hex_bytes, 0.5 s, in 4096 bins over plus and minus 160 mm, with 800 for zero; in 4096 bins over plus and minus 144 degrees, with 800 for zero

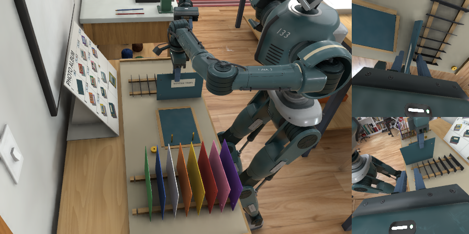R 87 682 1251, 8 42 -90, -100 1 -8, 20. L 41 749 1012, 0 100 1, -16 -1 99, 33. Base. Camera 884, 4 70 72, 100 -5 0

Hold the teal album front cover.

800800800800800800D188027FF835800800800FED800800800
